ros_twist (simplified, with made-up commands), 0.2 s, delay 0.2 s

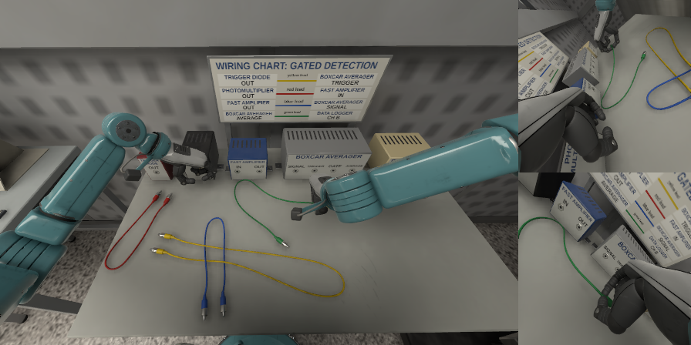R 450 -151 61, 0 -9 -100, 100 -2 0, 0, tips 18 37 106, 19 53 108, 6 45 63. L 516 170 75, 0 0 -100, -31 95 0, 7, tips 17 -31 106, 18 -63 107, 6 -44 74. Base. Head 0 49. Camera 171 0 516, 65 0 -76, 0 -100 0

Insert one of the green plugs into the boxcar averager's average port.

right_twist: {linear: {x: 0.034, y: -0.125, z: 0.002}, angular: {x: -0.03, y: 0.00, z: 1.26}}
right_gripper: {position: 0.000}
right_thumb: {thumb_x: 0.000, thumb_y: 0.000, thumb_z: 0.000}
right_index: {index_x: 0.000, index_y: 0.000, index_z: 0.000}
right_middle: {middle_x: 0.000, middle_y: 0.000, middle_z: 0.000}
left_twist: {linear: {x: 0.000, y: 0.000, z: 0.000}, angular: {x: 0.00, y: 0.00, z: 0.00}}
left_gripper: {position: 0.008}
left_thumb: {thumb_x: 0.000, thumb_y: 0.000, thumb_z: 0.000}
left_index: {index_x: 0.000, index_y: 0.000, index_z: 0.000}
left_middle: {middle_x: 0.000, middle_y: 0.000, middle_z: 0.000}
cmd_vel: {linear: {x: 0.000, y: 0.000}, angular: {z: 0.00}}
head: {pan: 0.00, tilt: 0.00}
